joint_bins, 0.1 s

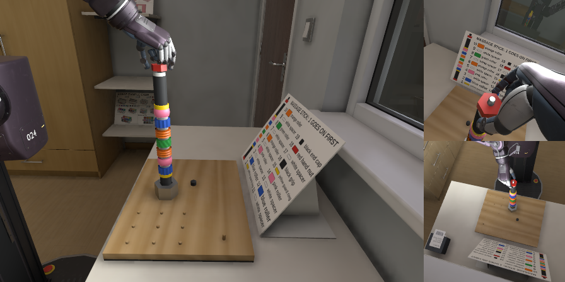R joints 148 40 -112 118 101 -61 96, 434 -35 390, 5 41 -91, 99 -16 -1, 26, tips 12 12 105, 12 66 105, 5 36 62, -9 34 55, -18 33 50. Torso joints 536. Base. Camera 450 -653 472, 17 90 -41, 98 -17 2

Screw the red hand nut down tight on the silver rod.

107 132 144 111 154 126 64 83 128 128 128 128 128 128 128 128 128 128 128 128 128 128 128 128 128 128 128
